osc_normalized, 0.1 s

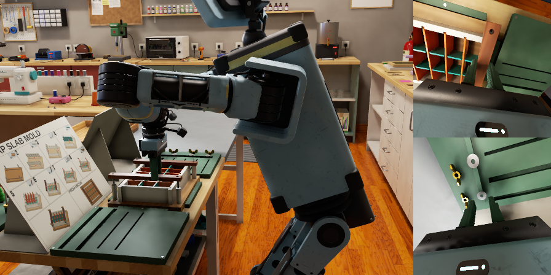R 532 -389 41, 0 0 -100, 0 100 0, 29. L 381 81 93, 0 0 -100, -1 100 0, 23. Base. Camera -27 1306 555, 19 -95 -26, -98 -19 -2

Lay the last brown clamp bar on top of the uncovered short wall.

[0.000, 0.000, 0.000, 0.000, 0.000, 0.000, 0.47, 0.001, -0.001, -0.014, 0.000, 0.000, 0.000, 1.00, 0.000, 0.000, 0.000]
